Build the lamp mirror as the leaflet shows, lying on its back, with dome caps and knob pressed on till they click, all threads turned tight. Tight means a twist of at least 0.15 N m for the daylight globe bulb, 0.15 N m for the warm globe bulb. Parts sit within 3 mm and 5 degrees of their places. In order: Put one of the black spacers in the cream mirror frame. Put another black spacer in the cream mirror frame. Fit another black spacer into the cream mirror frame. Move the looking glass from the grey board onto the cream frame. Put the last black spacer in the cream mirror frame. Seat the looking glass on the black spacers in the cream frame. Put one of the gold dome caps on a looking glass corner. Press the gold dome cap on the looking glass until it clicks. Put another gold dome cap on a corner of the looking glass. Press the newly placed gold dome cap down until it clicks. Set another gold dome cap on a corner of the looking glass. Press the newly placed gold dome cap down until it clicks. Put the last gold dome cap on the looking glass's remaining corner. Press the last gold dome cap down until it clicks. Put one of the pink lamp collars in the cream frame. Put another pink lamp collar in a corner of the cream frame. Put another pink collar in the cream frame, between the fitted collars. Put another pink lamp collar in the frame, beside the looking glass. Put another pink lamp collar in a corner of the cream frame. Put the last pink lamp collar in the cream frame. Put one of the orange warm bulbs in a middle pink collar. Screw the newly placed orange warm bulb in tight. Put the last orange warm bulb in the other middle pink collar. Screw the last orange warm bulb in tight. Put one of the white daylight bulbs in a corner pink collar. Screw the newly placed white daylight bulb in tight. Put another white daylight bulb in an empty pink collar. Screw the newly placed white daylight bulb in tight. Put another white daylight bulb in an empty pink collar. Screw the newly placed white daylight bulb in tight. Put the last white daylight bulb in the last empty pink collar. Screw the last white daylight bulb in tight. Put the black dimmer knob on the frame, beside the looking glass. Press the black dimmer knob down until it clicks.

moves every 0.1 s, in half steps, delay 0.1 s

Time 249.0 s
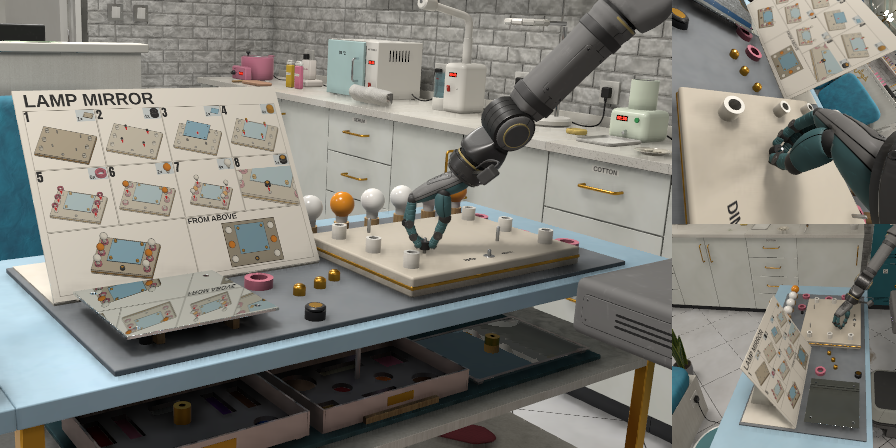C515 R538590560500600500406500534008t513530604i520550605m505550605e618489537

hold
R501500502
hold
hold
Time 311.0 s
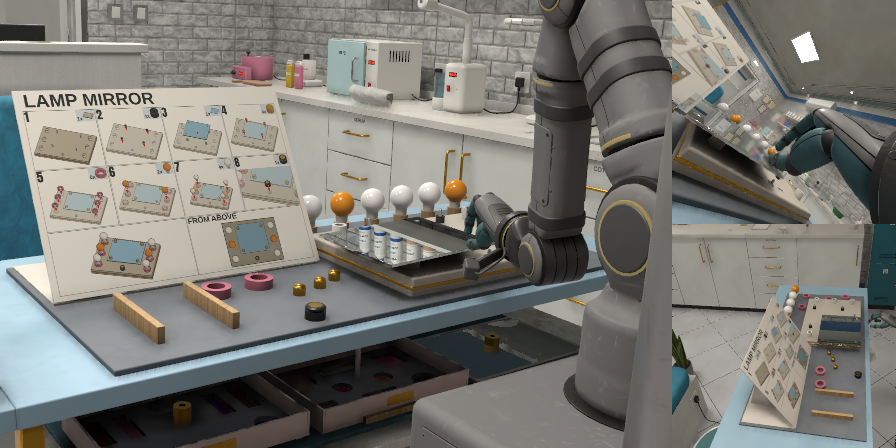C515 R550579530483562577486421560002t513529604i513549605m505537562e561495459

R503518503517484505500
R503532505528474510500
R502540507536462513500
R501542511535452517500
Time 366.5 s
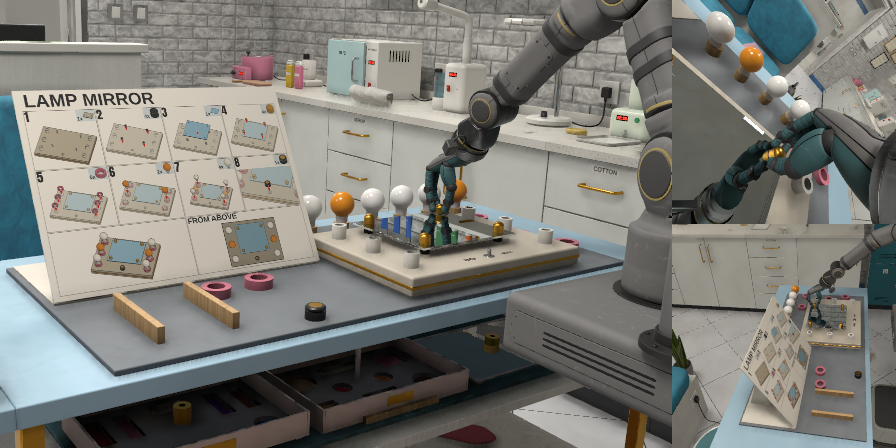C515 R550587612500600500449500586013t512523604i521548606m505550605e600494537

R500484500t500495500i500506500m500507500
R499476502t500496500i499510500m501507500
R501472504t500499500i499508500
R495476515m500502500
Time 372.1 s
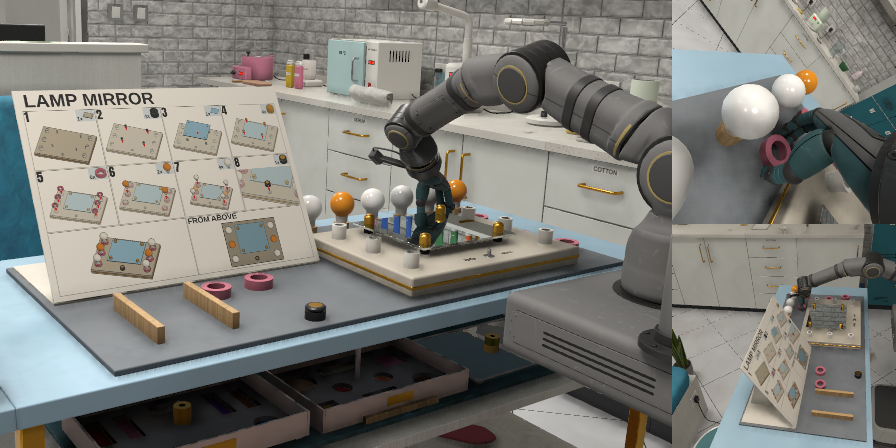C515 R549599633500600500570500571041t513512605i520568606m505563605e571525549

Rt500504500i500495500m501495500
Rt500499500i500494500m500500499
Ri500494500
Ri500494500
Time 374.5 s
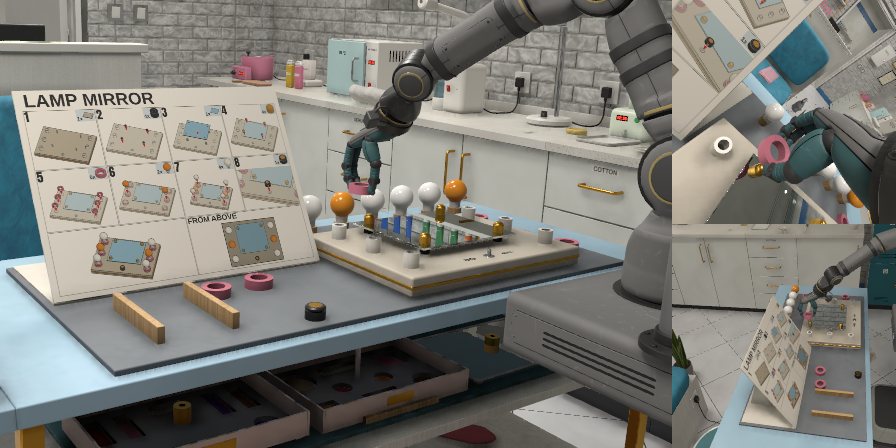C515 R512574587500600501438499578032t513515604i520560605m505558605e587493526

R466558461498460501500
R483550480
R494532492
hold
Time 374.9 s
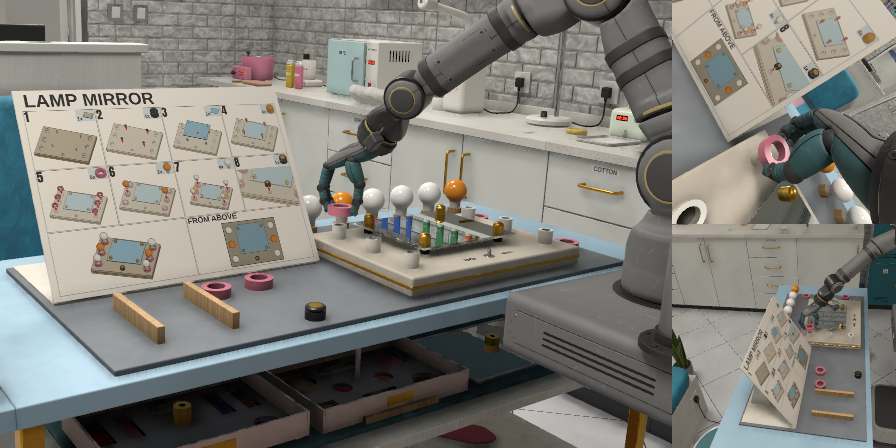C515 R505582578500600501418500558032t513515604i520560605m505558605e586495531

R502504501
hold
hold
hold
hold
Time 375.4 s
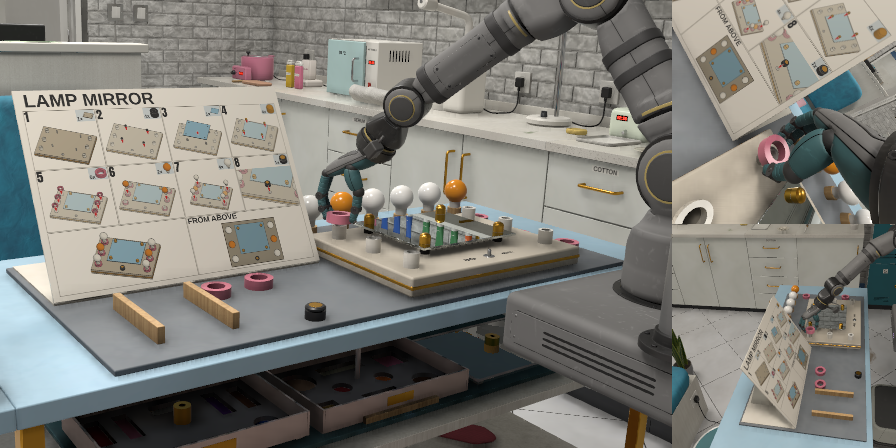C515 R505584578500600500418500557032t513515604i520560605m505558605e586496532

R501498502
Rm500490496
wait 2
R501500504t501514498i498492499m500493498
R502502507
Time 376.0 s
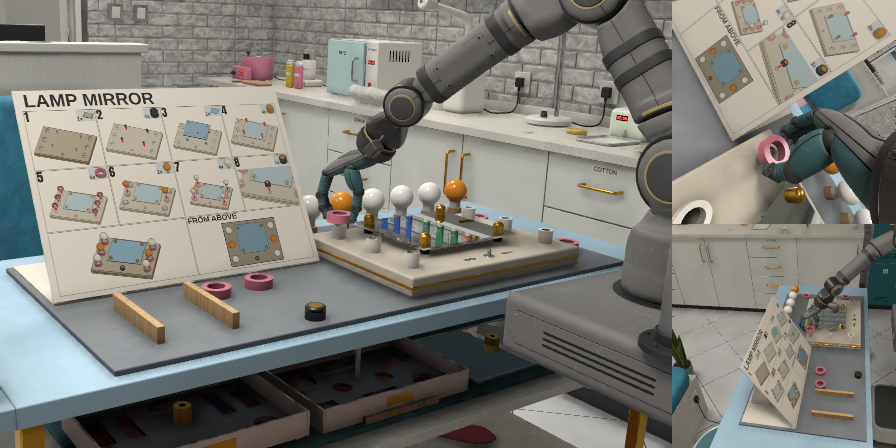C515 R505584578500600500418500557032t513515604i520560605m505558605e586496532

R502506509
R502510507500498500500t501515497i499492498
R503514505
R501514502
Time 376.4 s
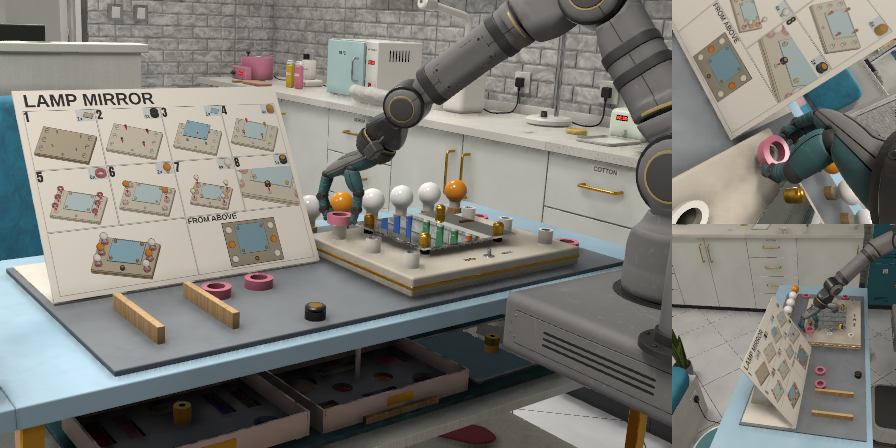C515 R505585579500600500418500557033t513514605i520560606m505558605e586496533

R502514501
R500514500
R502516501
R502516501
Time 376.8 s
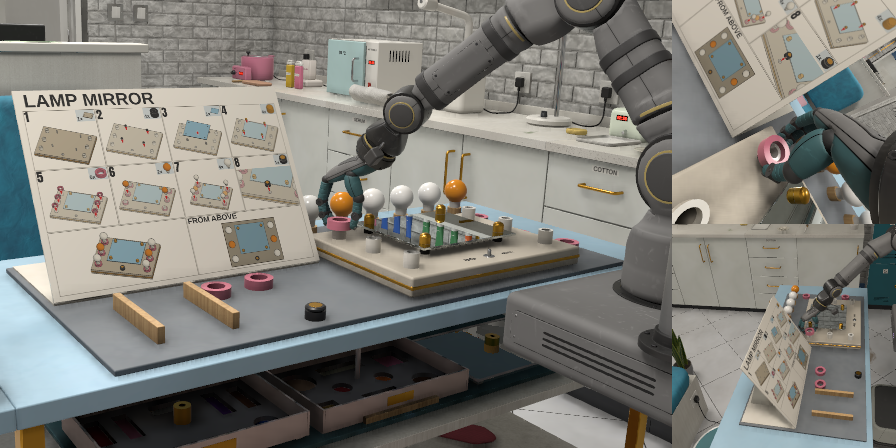C515 R505587579500600500417500556033t513514605i520560606m505558605e585497533

R502516501
R500514500
R500512500
hold
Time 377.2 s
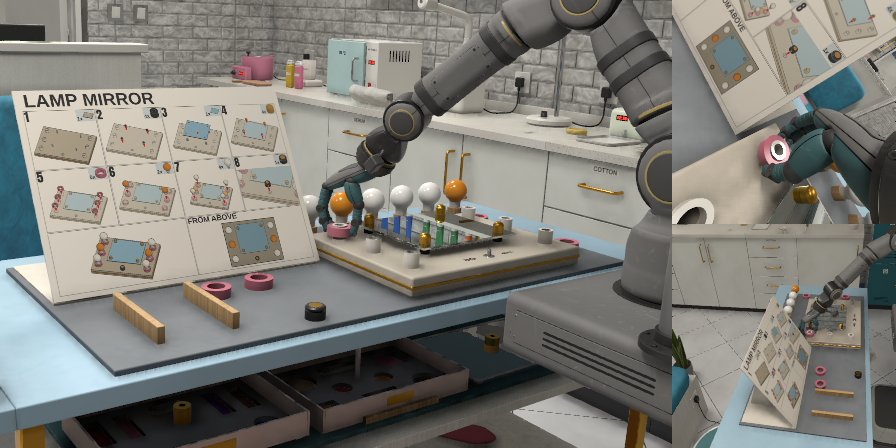C515 R505590579500600500417500556033t513514605i520560606m505558605e584498534

hold
R501500502
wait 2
Rt500512498i500494499m500495498
R502496501t500504500i500498500m500498500
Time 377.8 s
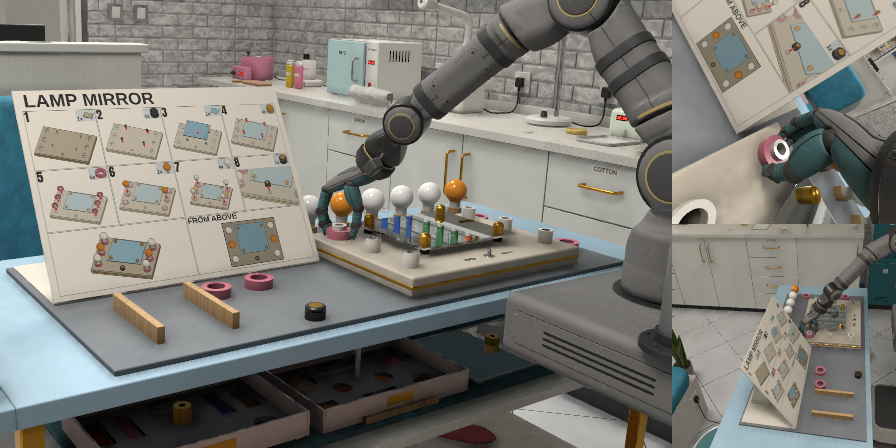C515 R505591579500600500417500556033t513514605i520560606m505558605e583498534

Rt500499500i500501500m500501500
Rt500499500i499501500m500501500
R502494501t500498500i499502500m500502500
R501490502t500498500i500502500m500502500
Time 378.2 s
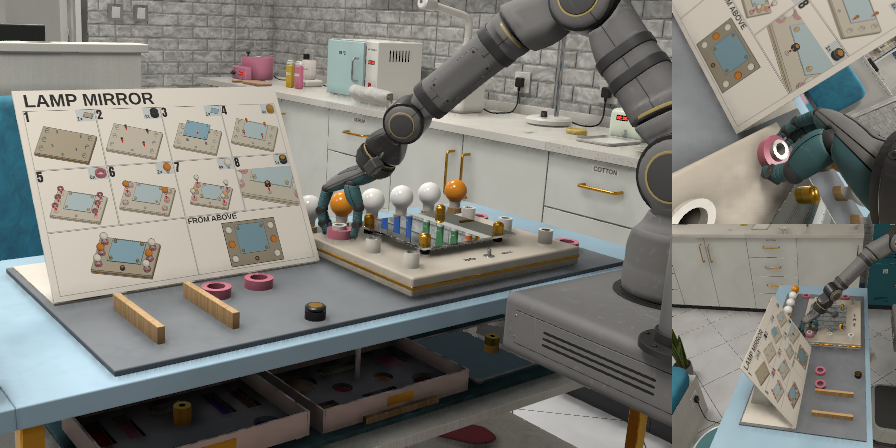C515 R505591579500600500417500557036t513512605i520561606m505559605e583498534

R501478502t500495500i500507500m500508500
R500460500t500491500i500512500m500513500
R499426498t500490500i500513500m500514500
R496394493500498500500t500494500
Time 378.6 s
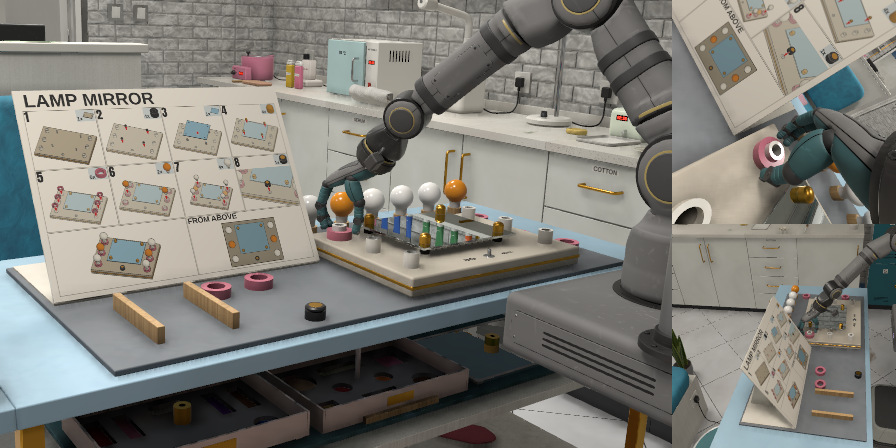C515 R505588579500600500418500557048t513507605i520568606m505567605e585497534

R485370479500494500500m500505500
R471364458498488499500
R451382427498478499500e519484478
R433412401498470499500
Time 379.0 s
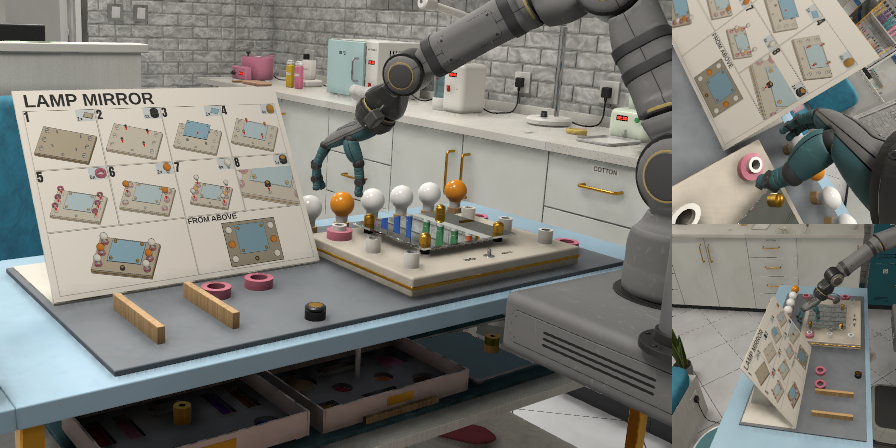C515 R503570577500600500416500555063t513501605i520577606m505576605e590493529

R420448383500464500500
R412476374500462500500
R409506369500460500500t500501500
R412532374500462500500
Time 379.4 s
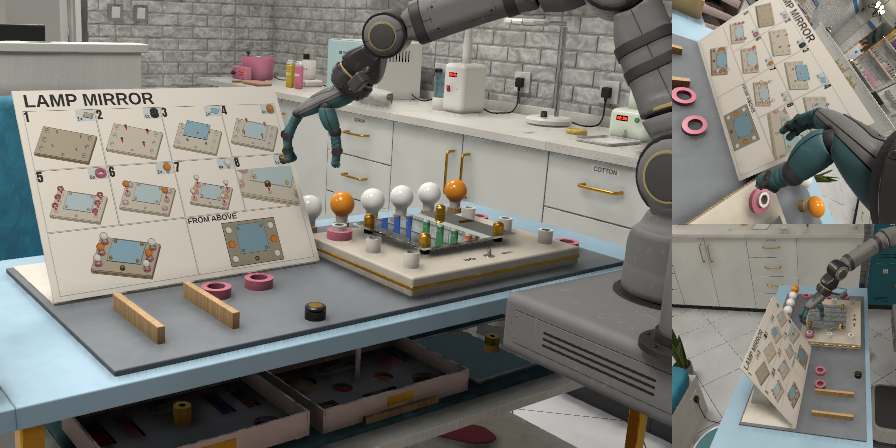C515 R492559560500600500408500539063t513501605i520577606m505576605e589493527

R426570391499466502500
R440602413499474502500
R463624443499482502500
R480628469
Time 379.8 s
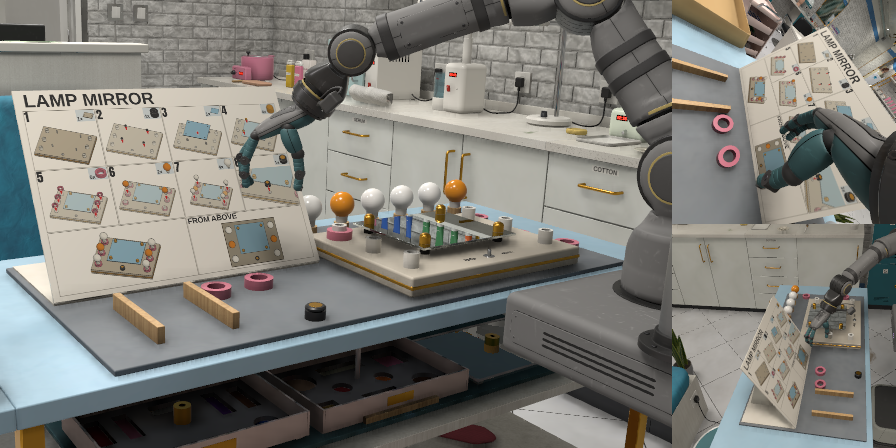C515 R479567541500600500402500521062t513502605i520577606m505576605e579498528

R494610486
R499584496
R502550499
hold
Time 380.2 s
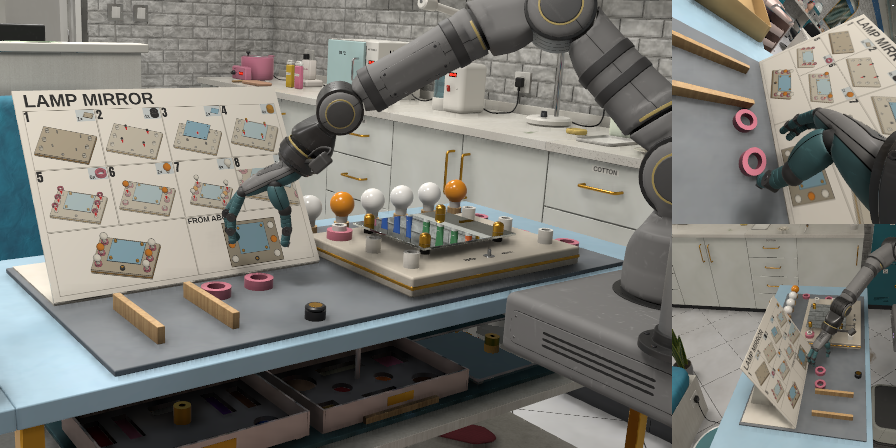C515 R476586537500600500401500517062t513502605i520577606m505576605e572503528

hold
R501500502
hold
hold
R499520502t500504500i500497500m500495500
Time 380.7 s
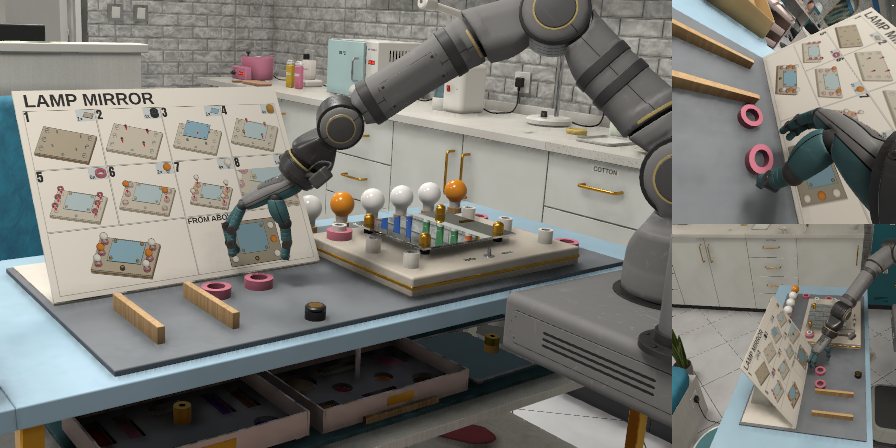C515 R476589537500600500401500517062t513502605i520577606m505576605e571504528

R499542502498500499500
R500560500m500495500
R502558501t500503500i500497500m500495500
R502540501t500503500m500495500
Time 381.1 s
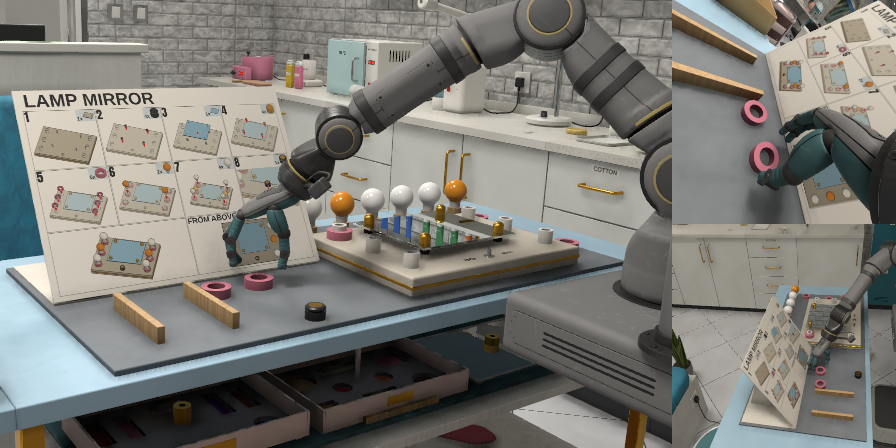C515 R476594537500600500401500517055t513505605i520574606m505572605e569506529

R502522501t500503500m500495500
Rt499504500i500497500m500495500
Rm501495500
Rt500504500m501495500
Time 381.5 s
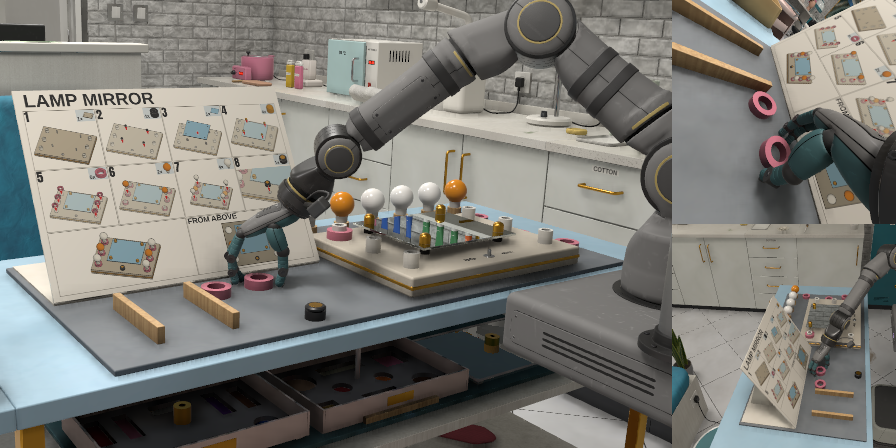C515 R476599537500600499401500517048t513509605i520572606m505566605e567508529

Rt500504500i500497500m500495500
Rt500504500i500496500m500494500
Rt500499500m500499500
Ri500495500
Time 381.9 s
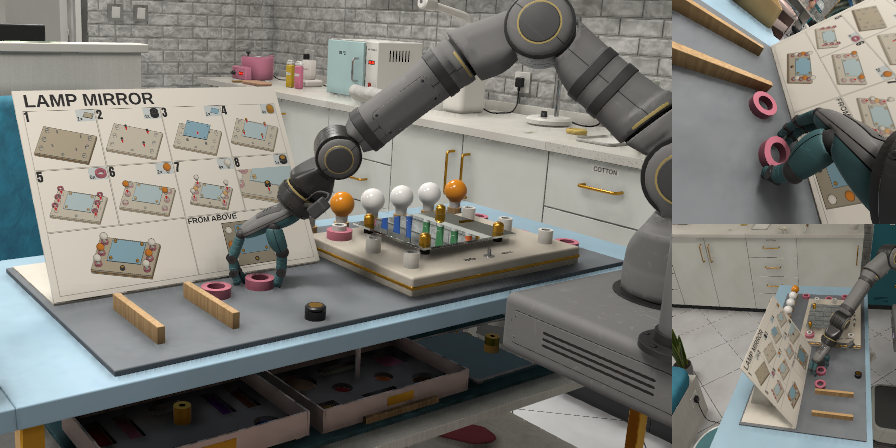C515 R476599537500600499401500517040t513512605i520568606m505561606e567508529

Ri500495499
Ri500494500
Ri500494500
Ri500495500
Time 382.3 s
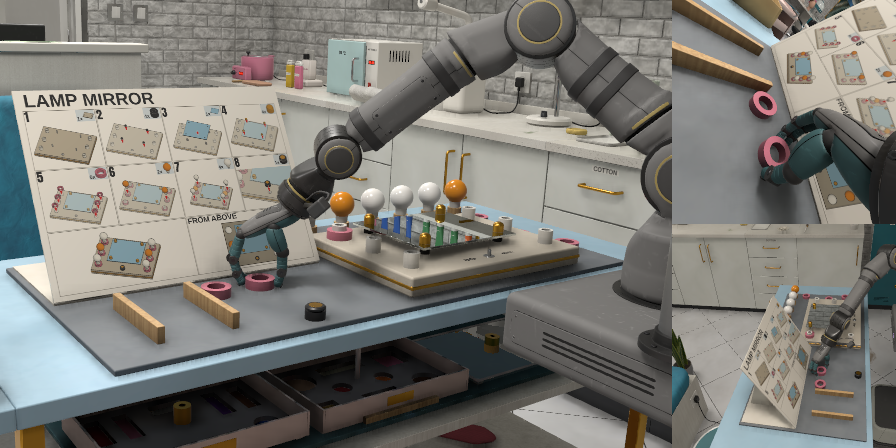C515 R476599537500600499401500517039t513510605i520562605m506561606e567508529

Ri500494500
Rt500506499i500497499m500497499
Rt501514498i500495498m500494498
Rt502521496i499492497m499491497
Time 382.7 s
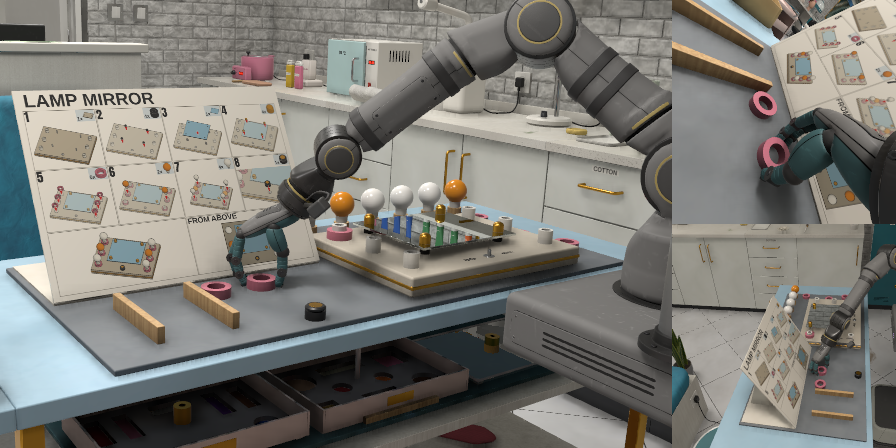C515 R476599537500600499401500517037t512510605i520558606m506560605e567508529

Rt502520496i499490497m499492497
Rt502517497i499490498m500493498
Rt501514498i499491498m500494498
hold
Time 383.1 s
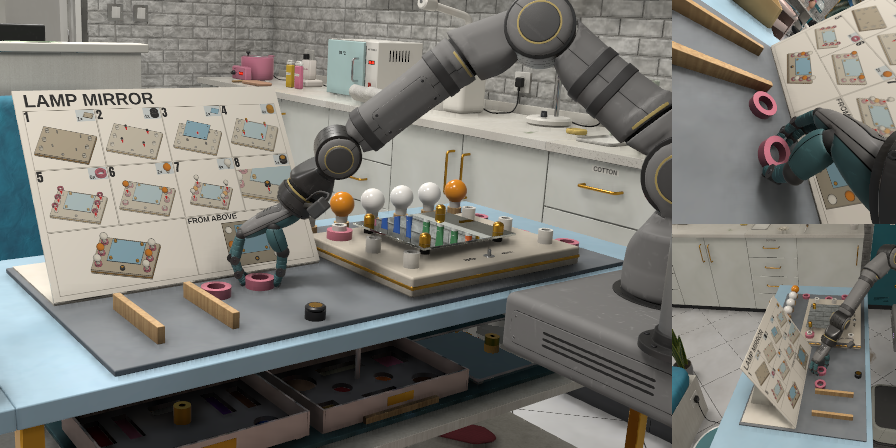C515 R476599537500600499401500517033t513513604i521559605m505558604e567508529

Rm500494499
R501496502
R503480503
R508462502
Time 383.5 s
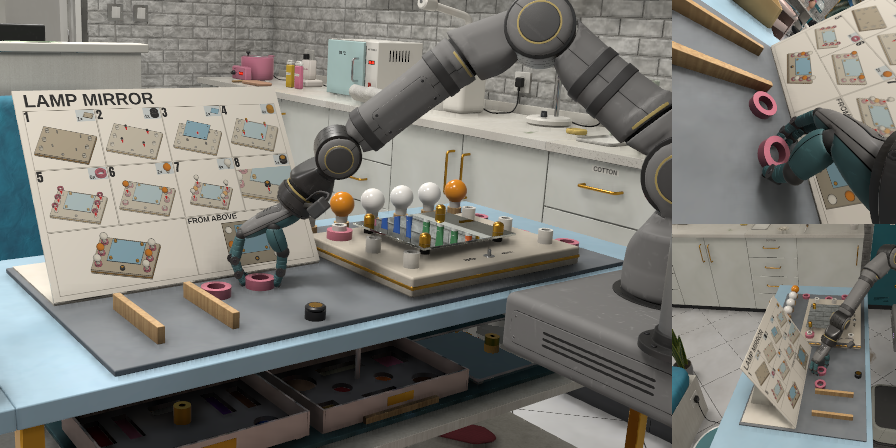C515 R476599537500600499401500517033t512513604i521559605m505558605e567508529

R532446503500494500500
R561438506500486500500
R600440509500478500500
R628442513500470500500t502516498i498490498m500493498
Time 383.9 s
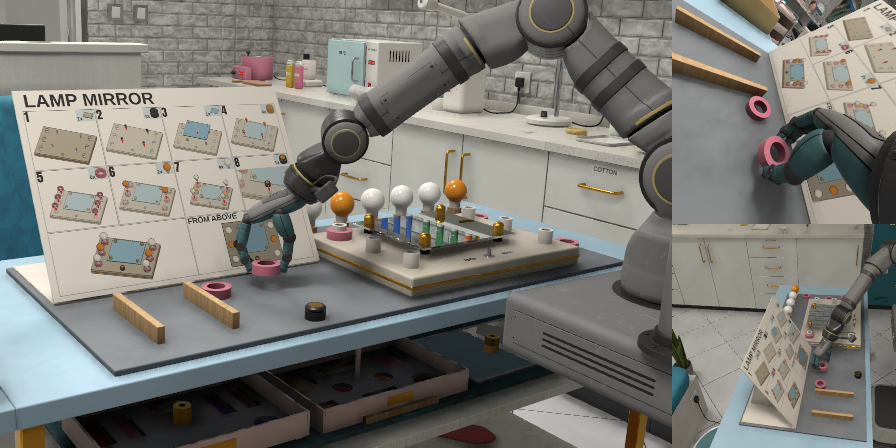C515 R479593537500600500401500514033t512513604i521559605m505558605e572504530

R650450515500466500500t502518497i498489498m500492497
R659456514500464500500t502520496i498489497
R663462515500462500500e667484549
R661466514499462498500e668502545
